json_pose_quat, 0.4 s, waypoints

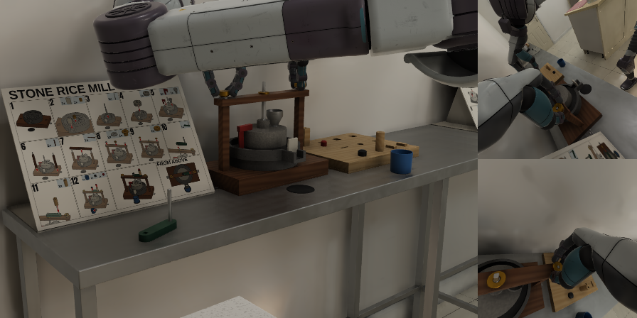R 738 -128 237, 1 1 -100, 81 -58 0, 20, tips 22 38 153, 34 79 154, 9 79 154. L 738 124 240, 1 -1 -100, 26 97 -1, 19, tips 22 -39 153, 34 -79 155, 8 -77 154. Base. Camera -373 957 419, 76 -60 -25, -62 -78 0
{"right": {"position": [0.738, -0.128, 0.237], "rotation": [0.003, -0.890, -0.456, -0.004], "gripper": 0.020, "thumb": [0.022, 0.038, 0.153], "index": [0.034, 0.079, 0.154], "middle": [0.009, 0.079, 0.154]}, "left": {"position": [0.738, 0.124, 0.240], "rotation": [0.008, 0.131, 0.991, -0.005], "gripper": 0.019, "thumb": [0.022, -0.039, 0.153], "index": [0.034, -0.079, 0.155], "middle": [0.008, -0.077, 0.154]}, "base": [0.000, 0.000, 0.000]}

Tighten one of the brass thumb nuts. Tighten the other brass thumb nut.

{"right": {"position": [0.738, -0.128, 0.236], "rotation": [-0.009, -0.943, -0.333, 0.002], "gripper": 0.006, "thumb": [0.024, 0.054, 0.148], "index": [0.032, 0.071, 0.152], "middle": [0.009, 0.071, 0.151]}, "left": {"position": [0.737, 0.123, 0.240], "rotation": [0.000, 0.264, 0.965, -0.003], "gripper": 0.005, "thumb": [0.020, -0.055, 0.148], "index": [0.032, -0.071, 0.152], "middle": [0.009, -0.069, 0.151]}}
